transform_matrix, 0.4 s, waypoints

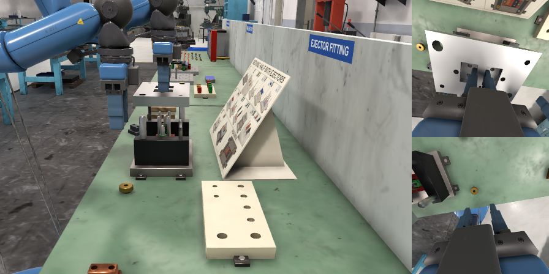R 442 -223 181, 0 0 -100, 0 -100 0, 44. L 523 21 207, 0 0 -100, -1 -100 0, 17. Base. Camera 588 -1006 398, 5 95 -31, 100 -4 2
right matrix: 1.000 -0.004 -0.002 0.442 -0.004 -1.000 0.002 -0.223 -0.002 -0.002 -1.000 0.181; gripper: 0.044
left matrix: 1.000 -0.008 -0.005 0.523 -0.008 -1.000 0.002 0.021 -0.005 -0.002 -1.000 0.207; gripper: 0.017
base: 0.000 0.000 0.000

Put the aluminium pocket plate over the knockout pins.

right matrix: 1.000 -0.004 0.000 0.441 -0.004 -1.000 0.002 -0.223 0.000 -0.002 -1.000 0.182
left matrix: 1.000 -0.009 -0.002 0.523 -0.009 -1.000 0.000 0.008 -0.002 0.000 -1.000 0.201; gripper: 0.000
